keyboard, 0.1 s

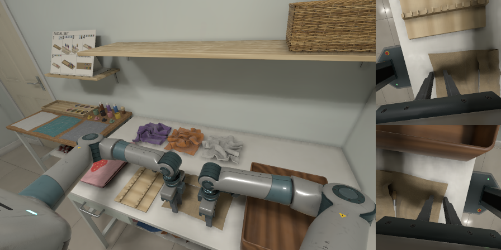R 44 718 394, 0 100 0, -37 0 -93, 32. L -95 718 457, 0 100 0, 37 0 93, 32. Base. Camera 1533, -4 54 84, 100 7 0

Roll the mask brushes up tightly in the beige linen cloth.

-
